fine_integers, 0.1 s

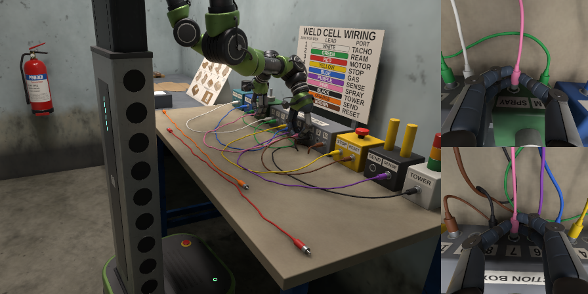R 444 -216 47, -1 0 -100, -2 100 0, 6, tips 0 -12 143, 12 11 146, -12 11 146. L 483 75 49, -1 0 -100, 15 99 0, 8, tips 0 14 143, 12 -10 145, -12 -11 145. Base. Camera -401 -1035 436, 49 79 -37, 85 -52 2
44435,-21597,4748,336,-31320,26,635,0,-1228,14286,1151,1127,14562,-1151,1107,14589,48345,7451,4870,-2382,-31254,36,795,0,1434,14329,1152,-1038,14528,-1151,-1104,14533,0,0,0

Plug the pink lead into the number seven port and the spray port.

45468,-21791,4923,324,-31420,29,23,0,1201,12921,1151,-984,13466,-1152,-1110,13482,49274,7254,5046,-2385,-31320,52,0,0,-1140,12940,1152,1248,13334,-1151,1049,13475,-3,0,0
